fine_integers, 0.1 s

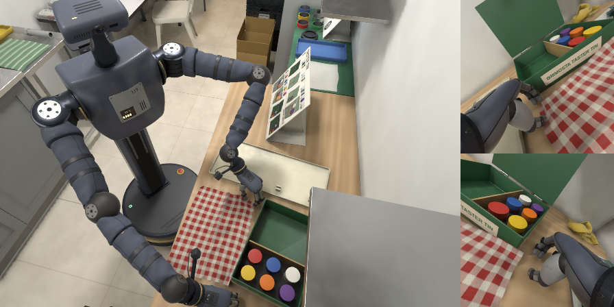R 761 -131 31, 1 19 -98, 86 50 11, 30, tips 15 24 124, 24 70 125, 6 69 125, -10 40 66, -21 39 59. L 573 177 26, 21 -13 -97, -95 -26 -17, 30, tips 14 -24 124, 24 -69 126, 7 -69 125, -10 -40 66, -22 -39 59. Base. Camera 874 -206 1002, -44 40 -81, 67 74 0
76094,-13055,3103,-15050,-26514,-2640,2992,1508,2443,12403,2369,6953,12468,642,6917,12505,-1018,4048,6639,-2146,3902,5938,57287,17668,2580,-24398,18949,-3796,3049,1416,-2375,12439,2365,-6941,12552,659,-6906,12524,-982,-4017,6560,-2153,-3873,5949,0,0,0

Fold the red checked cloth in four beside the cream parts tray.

76016,-13178,3897,-15051,-26502,-2653,2984,1508,2417,12406,2399,6978,12533,646,6953,12514,-1021,4017,6640,-2064,3910,5908,57236,17611,3583,-24363,18947,-3802,3092,1433,-2396,12440,2355,-6969,12557,675,-6934,12530,-987,-4012,6552,-2094,-3936,5878,8,-1,-3
